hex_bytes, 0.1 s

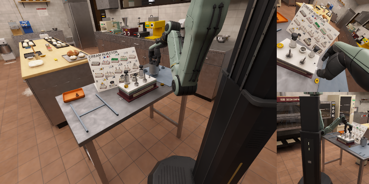R 94 321 895, -4 100 0, -55 -2 84, 24, tips 20 26 148, 20 86 150, 7 52 90, -13 48 80. Base. Camera 535, -3 53 85, 100 6 0

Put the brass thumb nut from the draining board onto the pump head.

6F07F985781386083BCB0800800800800800800800800800800800800800800800
